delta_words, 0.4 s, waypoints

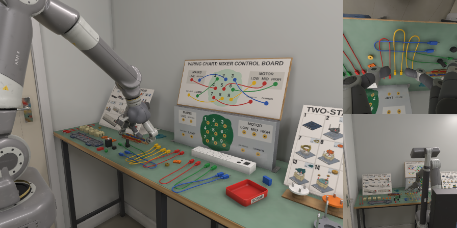R -120 316 920, 15 95 27, -73 -8 68, 32, tips 0 -34 159, 30 123 158, 0 21 160, -30 123 158. Base. Camera 416, 0 22 98, 100 1 0

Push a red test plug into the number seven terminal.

R right 2 down 2 tipaway 0 close 11t500509499i500501499m500498500r500501499
